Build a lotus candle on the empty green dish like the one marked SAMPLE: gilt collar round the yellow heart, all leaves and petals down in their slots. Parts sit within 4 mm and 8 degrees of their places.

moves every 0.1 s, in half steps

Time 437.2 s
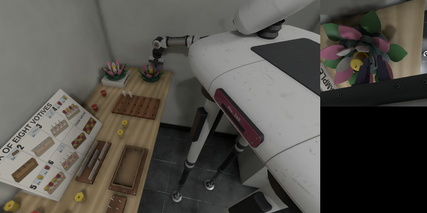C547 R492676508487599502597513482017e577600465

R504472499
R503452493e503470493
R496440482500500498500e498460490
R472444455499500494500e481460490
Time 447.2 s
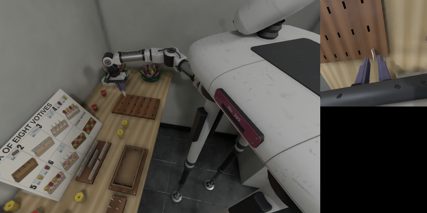C547 R438674448518598495403518518018e518611450

R504528497
R504524497
R502518500500500500483
R502510500
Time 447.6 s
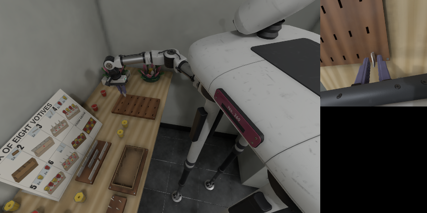C547 R439679448517598495403518518018e519613451

hold
R500502500
hold
R500500500
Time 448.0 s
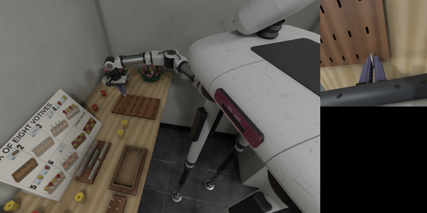C547 R439680448517598495403518518006e519614451

hold
R500486500
R502468500
R511444512500498500500e509466504
R520428528500494500500e524456509
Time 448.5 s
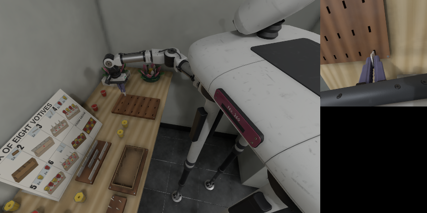C547 R440674448518598495403518517006e519610451

R539428557500478502500e541458520
R556442580500456502500e559468528
R568460600500438502500e568476533
R571474604500426502500e572480532
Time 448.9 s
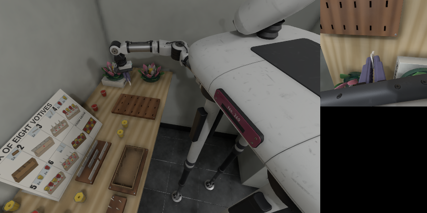C547 R450661464516599500402516490006e531603457

R571486606500420502500
R571494606500420502500
R572504608500426502500
R571512606498436502500e570506520
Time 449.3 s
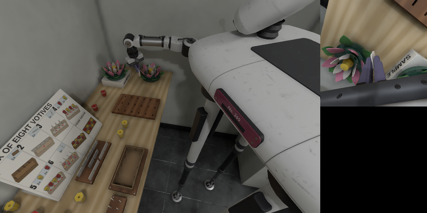C547 R465660486511599507422513439006e547603463

R565524593498458502500
R555532578500480500500
R535538552
R518536527
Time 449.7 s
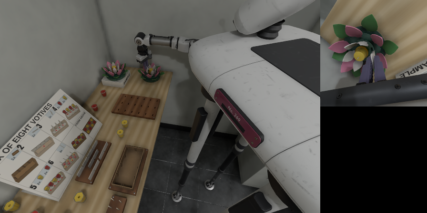C547 R476666502508599509435512425006e556607465

R506524509
hold
hold
hold
R502502500
